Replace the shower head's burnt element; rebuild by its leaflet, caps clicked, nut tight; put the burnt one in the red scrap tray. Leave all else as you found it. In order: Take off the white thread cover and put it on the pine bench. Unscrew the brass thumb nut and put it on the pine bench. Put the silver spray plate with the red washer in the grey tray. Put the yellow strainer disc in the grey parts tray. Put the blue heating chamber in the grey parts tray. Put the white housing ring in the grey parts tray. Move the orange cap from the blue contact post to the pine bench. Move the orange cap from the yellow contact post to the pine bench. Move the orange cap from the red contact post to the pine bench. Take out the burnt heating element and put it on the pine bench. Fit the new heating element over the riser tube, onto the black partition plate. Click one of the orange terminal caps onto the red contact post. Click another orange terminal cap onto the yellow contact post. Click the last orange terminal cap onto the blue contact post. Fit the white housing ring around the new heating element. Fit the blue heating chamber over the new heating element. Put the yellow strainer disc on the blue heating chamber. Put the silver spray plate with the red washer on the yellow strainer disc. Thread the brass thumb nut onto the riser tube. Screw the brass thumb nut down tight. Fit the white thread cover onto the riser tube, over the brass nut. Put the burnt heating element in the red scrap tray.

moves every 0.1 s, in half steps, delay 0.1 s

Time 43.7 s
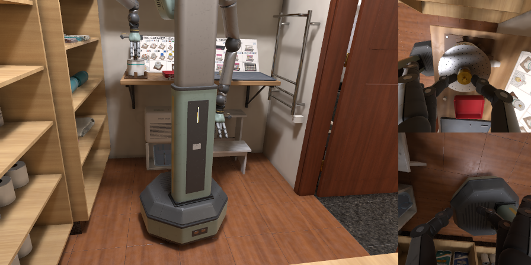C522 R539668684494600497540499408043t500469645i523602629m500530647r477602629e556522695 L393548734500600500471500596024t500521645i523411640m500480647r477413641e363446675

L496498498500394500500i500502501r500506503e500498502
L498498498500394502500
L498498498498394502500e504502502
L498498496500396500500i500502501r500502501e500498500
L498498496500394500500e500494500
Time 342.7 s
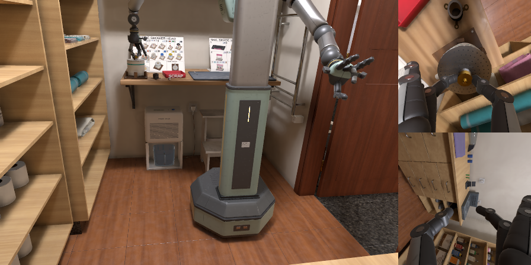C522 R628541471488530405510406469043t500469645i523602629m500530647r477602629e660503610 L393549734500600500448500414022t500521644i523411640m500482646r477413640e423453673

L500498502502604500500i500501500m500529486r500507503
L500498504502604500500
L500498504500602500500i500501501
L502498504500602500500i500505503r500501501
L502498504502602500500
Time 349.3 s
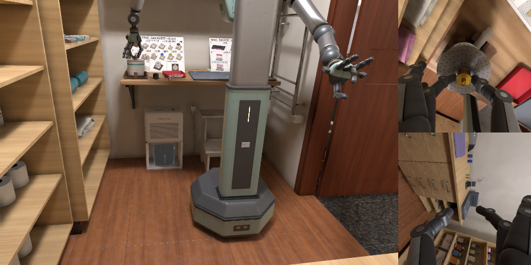C522 R628541471488530405510406469043t500469645i523602629m500530647r477602629e660503610 L394549734501600500572500569025t500521645i523420645m500478647r477418644e424445675

Lt500501500m500500499
Lt500503500m500498500
Lt500508500i500493496m500495500r500493496
Li500487493m500494500r500489493
Lt500505500i500483489m500497500r500489493
L502494500i500485489r500490493
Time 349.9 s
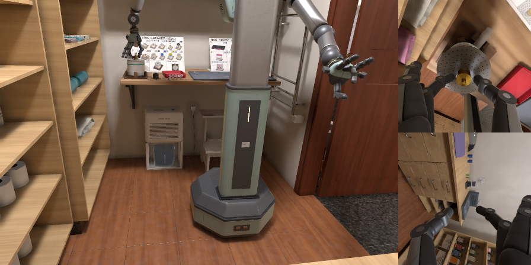C522 R628541471488530405510406469043t500469645i523602629m500530647r477602629e660503610 L393549734501600500573499569038t500527645i523412640m500472647r477411640e424445675

L502474500i500491493m500501500r500490492
L508456501t500498500i500492494m500503500r500491492
L539464495500496502500t500499500m500502500
L574486489500492500500t500494499i500499499m500509498r500498498
L596512485500492500500t500499500i500500499m500502500r500498499
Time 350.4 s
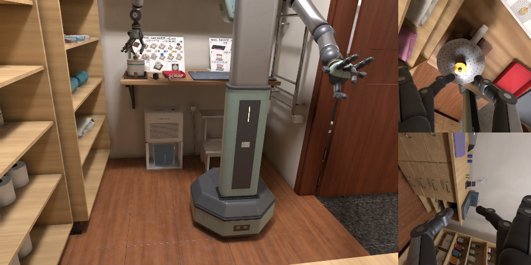C522 R628541471488530405510406469043t500469645i523602629m500530647r477602629e660503610 L399543733500600500571500570036t500527645i523398630m500474647r477399630e422442671

L613532483500492500500t500497500i500499499m500505499
L617544482500490500500t500490497i500500499m500515495r500503503
L613548483500490498500t500499500i500497497m500502500r500501500
Re500500498 L613552483500490498500i500496496m500497501r500500499e502510514
L611554483500490498500i500493494r500498498
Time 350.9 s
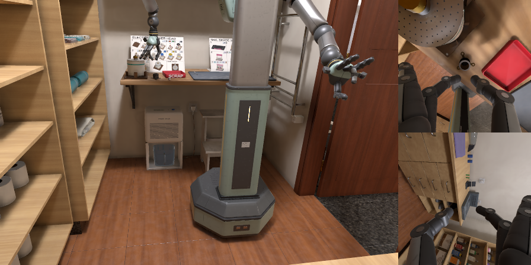C522 R628541471488530405510406469043t500469645i523602629m500530647r477602629e660503610 L429553728500600500565500576019t500521644i523402634m500484645r477400631e421445665

L607558484500490498500
L594562485498490500500i500496496
L564558489500494500500i500499499
L533546496
L510526499500498498500i500498498
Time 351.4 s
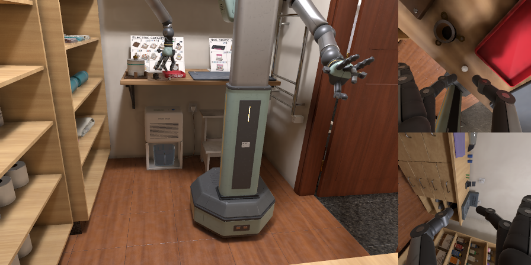C522 R629541471488530405510406469043t500469645i523602629m500530647r477602629e660503610 L452569724500600500559500581029t500524644i523399631m500478646r477398629e423451674

Lm500499500
hold
L502498500
hold
hold
hold
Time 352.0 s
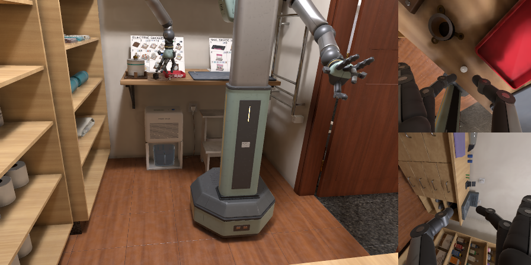C522 R628541471488530405510406469043t500469645i523602629m500530647r477602629e660503610 L453572725501600500558499581029t500524644i523399631m500477646r477398629e424452675

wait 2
L500512500
L500526500500500502500e504520504
L500532500
L502534498t500499500i500498498m500501500
L502532500t500496500m500504500
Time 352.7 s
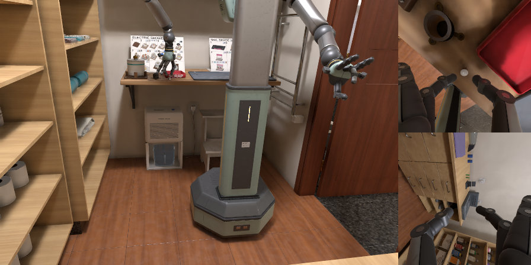C522 R628541471488530405510406469043t500469645i523602629m500530647r477602629e660503610 L452576724500600500558500581030t500524644i523399631m500477646r477398629e425455677

L502526498500502500500
L500514500t500496500m500504500
Lt500496500m500504500
L502500500t500496500m500504500
Lm500504500
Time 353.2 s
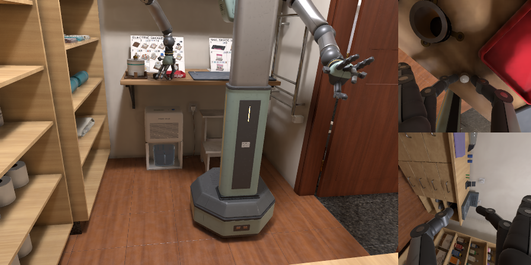C522 R628541471488530405510406469043t500469645i523602629m500530647r477602629e660503610 L452582724500600500559500581021t500520644i523400632m500481646r477398629e426458679

Lt500496500m500504500
Lm500504500
Lt500499500m500502499
Lt500496499i500499499m500508497r500503502
Lt500492497i500502502m500514494r500506505
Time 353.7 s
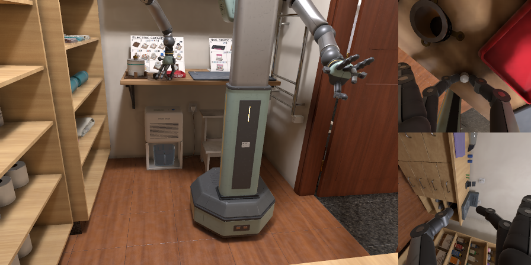C522 R629541471488530405510406469043t500469645i523602629m500530647r477602629e660503610 L452582724500600500559500581015t500517645i523400632m500484647r477398629e426458678

Lt500491496i500506505m500516493r500506505
Lt500490496i500507505m500515494r500506505
Li500507505r500506505
Li500505504r500507505
Li500507504r500507504
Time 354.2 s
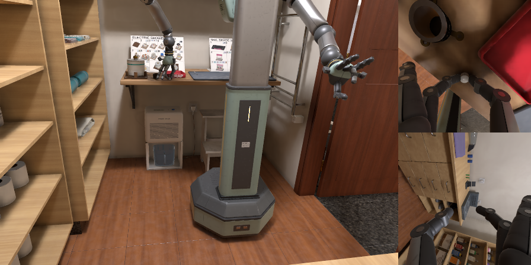C522 R628541471488530405510406469043t500469645i523602629m500530647r477602629e660503610 L452582724500600500559500581013t500516644i523408638m500486646r477406636e426458678

Li500506504r500507504
Lr500507504
Li500504502r500507504
L500496500i500502501r500507504
L496474502r500507503
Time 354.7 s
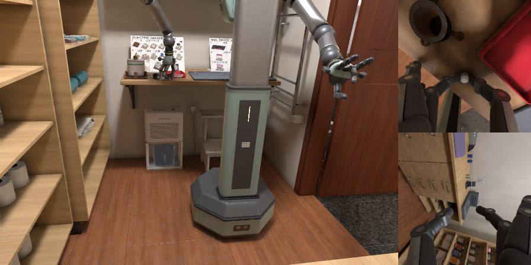C522 R628541471488530405510406469043t500469645i523602629m500530647r477602629e660503610 L452582724500600500559500581013t500516644i523416643m500486646r477417642e426458678

L485450504i500502501
L457432507
L428424512
L410420515
L404424515i500502501
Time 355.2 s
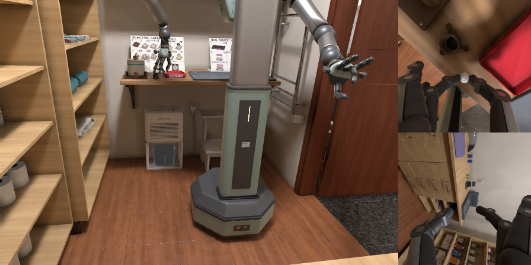C522 R629541471488530405510406469043t500469645i523602629m500530647r477602629e660503610 L443568726500600500559500581013t500516644i523418643m500486646r477422645e422452671

L401428518
L399430518500500502500
L399432518e498476498
L399436518
L397442520
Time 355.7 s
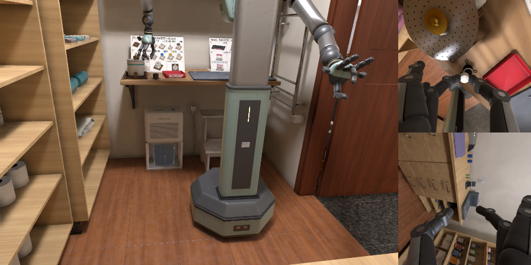C522 R628541471488530405510406469043t500469645i523602629m500530647r477602629e660502610 L415548730500600500559500581013t500516644i523419644m500486646r477422645e420445664

L403454517
L434484512
L467514506
L488518501
hold
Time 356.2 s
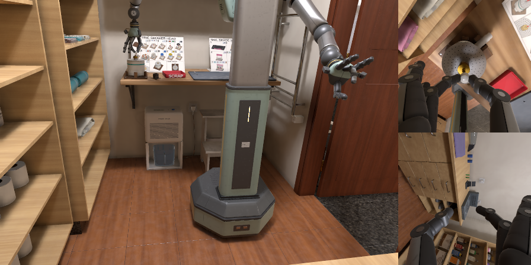C522 R628541471488530405510406469043t500469645i523602629m500530647r477602629e660502610 L394541734500600500559500581013t500516644i523419644m500486646r477422645e422444672

hold
L504498500
hold
hold
hold
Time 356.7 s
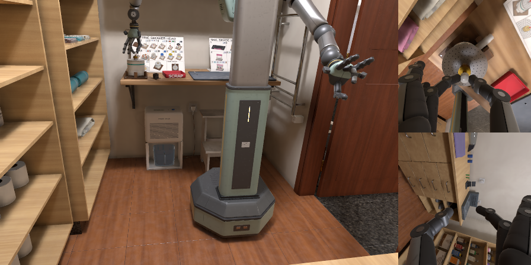C522 R628541471488530405510406469043t500469645i523602629m500530647r477602629e660502610 L393542734500600500559500581013t500516644i523419644m500486646r477422645e422444672

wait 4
L502504500
L502508500
L502510500
L502510500
L502506500
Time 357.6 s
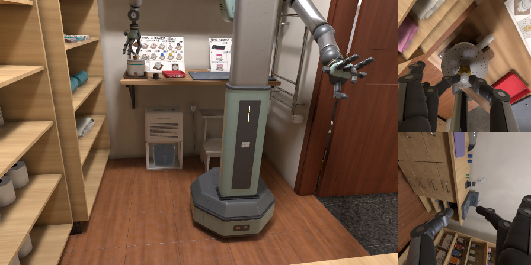C522 R628541471488530405510406469043t500469645i523602629m500530647r477602629e660502610 L393544734500600500559500581013t500516644i523419644m500486646r477422645e423445672

hold
hold
Lt500493497m500511496
Lt500498499m500504499
Lt500501500m500499500
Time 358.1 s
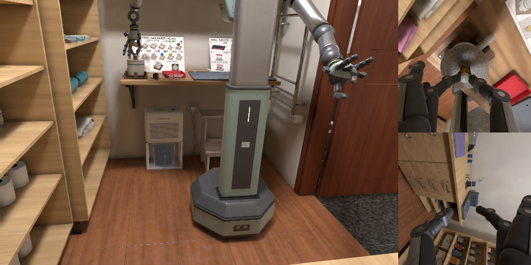C522 R628541471488530405510406469043t500469645i523602629m500530647r477602629e660502610 L393545734500600500559500581013t500516644i523419644m500486646r477422645e423445673

hold
Lt500501500
Lt500501500m500500499
Lt500503500i500497499m500498500r500497499
hold
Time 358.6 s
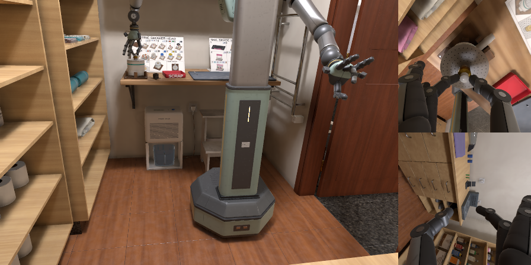C522 R628541471488530405510406469043t500469645i523602629m500530647r477602629e660502610 L393544734500600500559500581017t500518644i523419644m500484646r477422645e423445673

Li500498499
L502494500i500493495r500490495
L502486500t500499501i500481486m500500501r500477485
L502478500t500496501m500504501r500479486
L500476500
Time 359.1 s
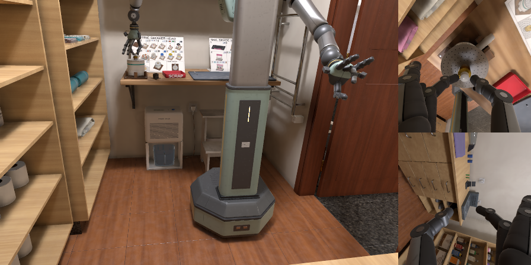C522 R628541471488530405510406469043t500469645i523602629m500530647r477602629e660502610 L393543734500600500559500581021t500520644i523410639m500482646r477411640e423445672

L500482500t500495500m500505500
L502490500t500494500m500506500
Lt500494500m500506500
Lt500495500m500506500
L502502500t500494500m500506500
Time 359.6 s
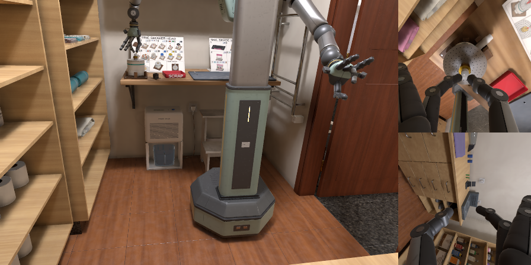C522 R628541471488530405510406469043t500469645i523602629m500530647r477602629e660502610 L393540734500600500559500581007t500513645i523398630m500489647r477398629e422443671

L502504500t500494500m500506500
L502510500t500498499m500503499
L502514500t500494498i500501501m500510496r500501501
L502516500t500494497i500506505m500510495r500506505
L502522502t500493497m500510496
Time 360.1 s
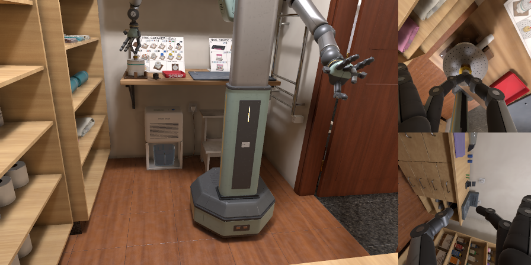C522 R629541471488530405510406469043t500469645i523602629m500530647r477602629e660502610 L393541733500600500559500581000t500509645i523398630m500494647r477398629e422444672

hold
L502520502i500503502r500503502
Li500503502r500503502
hold
L502518500t500494498i500503502r500503502
L502510500
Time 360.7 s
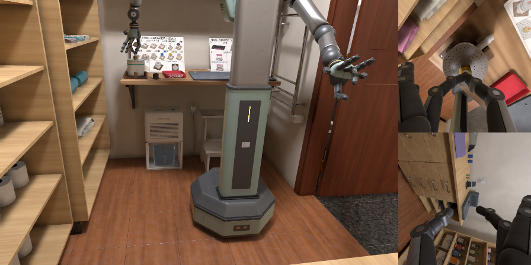C522 R629542471488530405510406469043t500469645i523602629m500530647r477602629e660502610 L393542733499600501559500581000t500508645i523406636m500493646r477406636e423444672

L502500500i500501501
L502496502t500499499i500498499m500505498r500498499
L504494502t500507500i500493495m500495500r500493495
L504494502t500513500i500491493m500487500r500491493
Lt500513500r500493494
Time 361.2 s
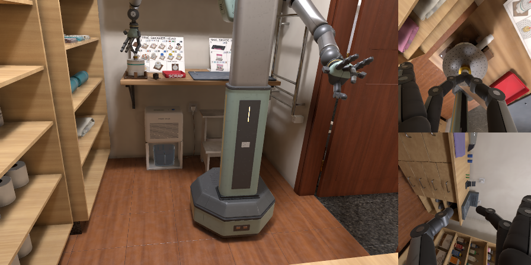C522 R628541471488530405510406469043t500469645i523602629m500530647r477602629e660502610 L393541734500600500559500581000t500510645i523403634m500492646r477403634e422444672

hold
Lt500505500
L502502500m500498500
L502504500
L504510502
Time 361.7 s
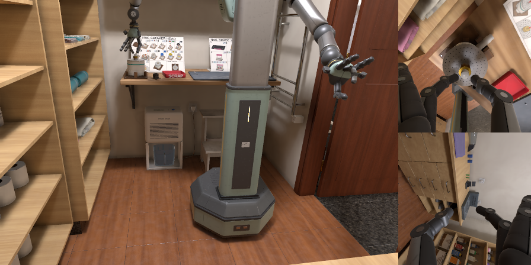C522 R628541471488530405510406469043t500469645i523602629m500530647r477602629e660502610 L393542734500600500559500581023t500521645i523398630m500481647r477398629e422444672

L504516502t500498500m500502500
L504516500t500495500m500505500
L502512500
L502506500t500495500m500505500
L502500500t500495500m500501500
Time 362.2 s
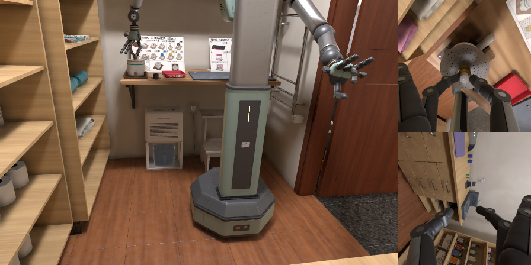C522 R628541471488530405510406469043t500469645i523602629m500530647r477602629e660502610 L393545734500600500559500581016t500518645i523398630m500484647r477398629e423445673

Lt500498499m500504498
Lt500493497i500502501m500513495r500504503
L502496500t500488495i500505504m500521491r500506505
L502494500t500486494i500508506m500523490r500506505
L502492502t500486494i500506505r500506505
Li500504503r500506505
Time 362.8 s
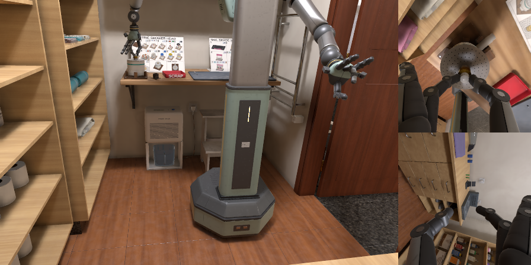C522 R628541471488530405510406469043t500469645i523602629m500530647r477602629e660502610 L393545734500600500559500581012t500516645i523407637m500486646r477403634e423445673

L504494502500500500500i500502501r500507505
Lr500507504
Lt500489495m500517493r500504503
L502496500t500496499i500499499m500506498r500498499
L502498500t500501500i500500501m500499500r500495497
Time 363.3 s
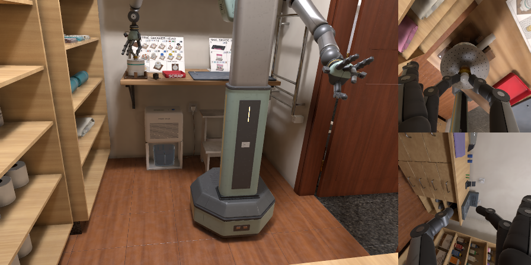C522 R628541471488530405510406469043t500469645i523602629m500530647r477602629e660502610 L393545734500600500559500581012t500516645i523411640m500486646r477411640e423445673

Li500501501
L502496500t500501500
L502492500t500501500i500499500m500500499
L502490500t500503499m500498499
L502488500m500498499
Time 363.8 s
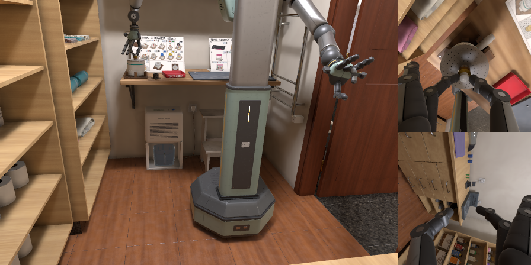C522 R628541471488530405510406469043t500469645i523602629m500530647r477602629e660502610 L393544734500600500559500581017t500518645i523411640m500483647r477408638e423445673

L502486498t500503500m500498500
Li500494496r500496497
Li500495496r500492494
Li500490492
Lt500501500i500491493r500493494
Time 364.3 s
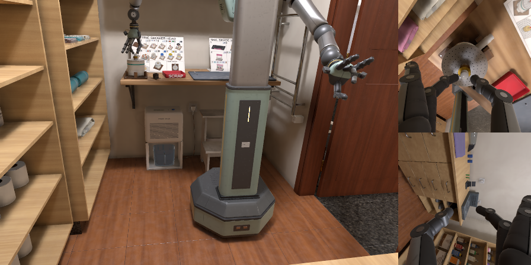C522 R628541471488530405510406469043t500469645i523602629m500530647r477602629e660502610 L393542734500600500559500581022t500520645i523409639m500481646r477406636e423445672

L506496501t500502500i500492494m500498500r500496497
L525488497500502500500t500506500m500494500r500496496
L547484494500506500500t500509500i500496496m500491500r500496496
L574508487500508500500t500511500i500496496m500489500r500497497e492494467
L595538481500510500500t500510500m500490500
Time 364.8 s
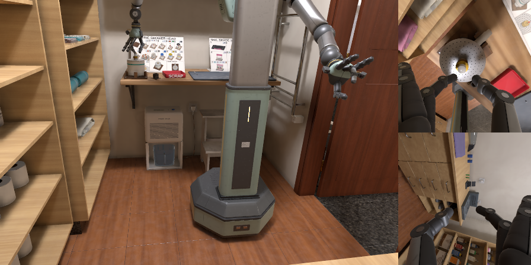C522 R628541471488530405510406469043t500469645i523602629m500530647r477602629e660502610 L398541733500600500561500580031t500525645i523401633m500476646r477399631e422444669

L601558482500510500500m500494500
L598570486500510498500
L584578488500510498500
L568580488500508500500
L543568491500506500500
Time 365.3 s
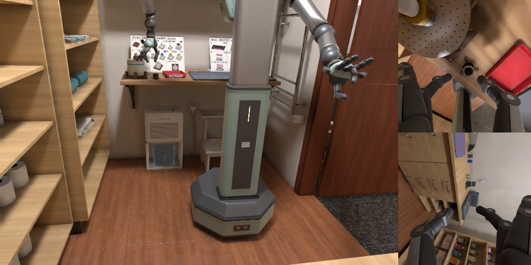C522 R628541471488530405510406469043t500469645i523602629m500530647r477602629e660502610 L423557728500600500568500574049t500534645i523402633m500468646r477398629e421448666

L521552496500504498500
L506528501
hold
hold
hold
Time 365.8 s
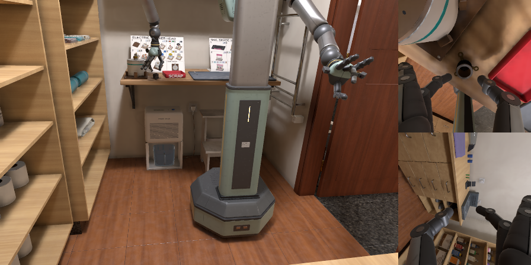C522 R628541471488530405510406469043t500469645i523602629m500530647r477602629e660502610 L429569727500600500570500571049t500534645i523402633m500467646r477398629e422452670

hold
L502514500
L502530500t500498500m500502500
L502536500t500495500m500505500e506508519
L500532500
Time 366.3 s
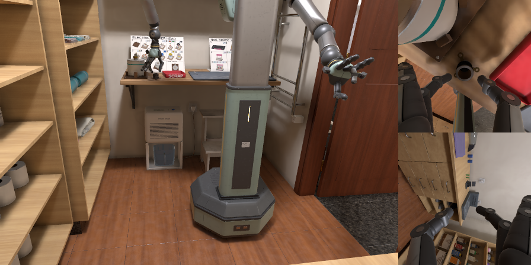C522 R628541471488530405510406469043t500469645i523602629m500530647r477602629e660502610 L429572727500600500570500571049t500534645i523402633m500468646r477398629e423453671

L502516500502500502500t500495500m500505500
L502504500t500495500m500505500
Lt500495500m500505500
Lt500495500m500505500
Lt500499500m500501500
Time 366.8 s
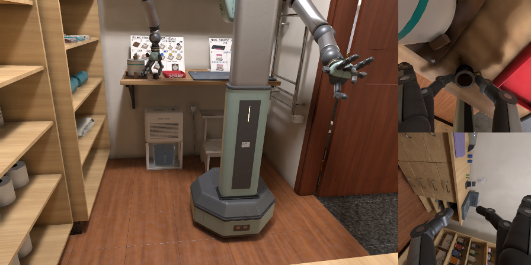C522 R628541471488530405510406469043t500469645i523602629m500530647r477602629e660503610 L429577727499600500570500571036t500528645i523402633m500474647r477398629e423454673

Lt500495499i500497497m500508498r500502502
Lt500490497i500500499m500516495r500505505
Lt500487496i500503503m500520493r500506505
Li500505504r500506505
Lt500486496i500504503m500520493r500506505
L502494500i500504503r500506505
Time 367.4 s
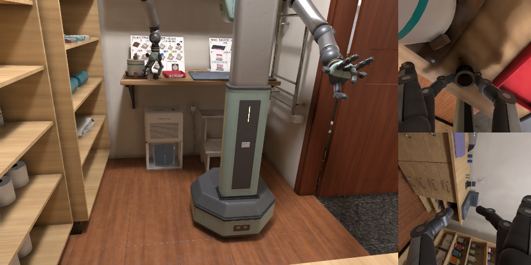C522 R628541471488530405510406469043t500469645i523602629m500530647r477602629e660503610 L429577727499600500570500571033t500526645i523406637m500476646r477404634e423454673

L504476500i500504502r500507505
L509454507500498500500i500503502
L529442530500492500500
L548440554498486500500i500505503r500503502
L562450570498486500500i500504502r500504502
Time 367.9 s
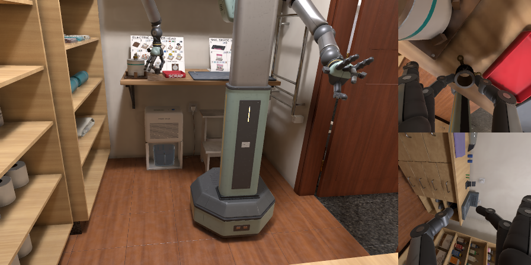C522 R628541471488530405510406469043t500469645i523602629m500530647r477602629e660503610 L433567731500600501567500574032t500526645i523411640m500476646r477411640e423451672

L573460583500486500500
L575474583498484500500i500503501
L577484584498484500500i500504502r500503502
L573500579500484500500i500505502r500504502e550506587
L568514573500486500500
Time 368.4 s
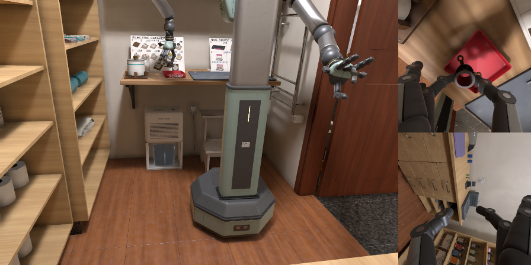C522 R628541471488530405510406469043t500469645i523602629m500530647r477602629e660503610 L452559753500600500555500583032t500526645i523417643m500476646r477416643e431451691

L545526546500490500500i500504502r500501500
L522534521r500502500
L507524505502498500500
Lr500504501
L500498498
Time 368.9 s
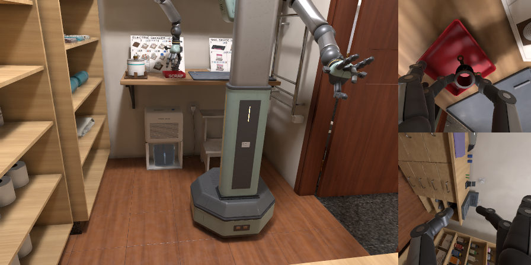C522 R629541471488530405510406469043t500469645i523602629m500530647r477602629e660502610 L461566762500600500549500587032t500526645i523422645m500476646r477421644e441455703

hold
L500500500
L498512504
L497526506
L498530504
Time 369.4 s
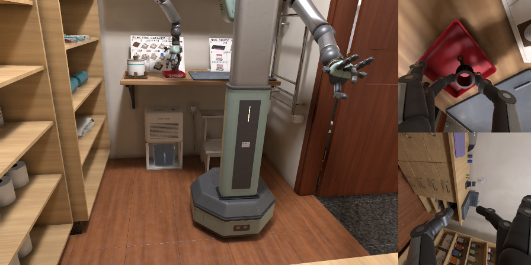C522 R629541471488530405510406469043t500469645i523602629m500530647r477602629e660502610 L460568763500600500549500587032t500526645i523422645m500476646r477423645e441456704

L500528502t500490497m500515495
L500528500t500497499m500505499
L502524498t500501500m500499500
L502514498
Lt500501500
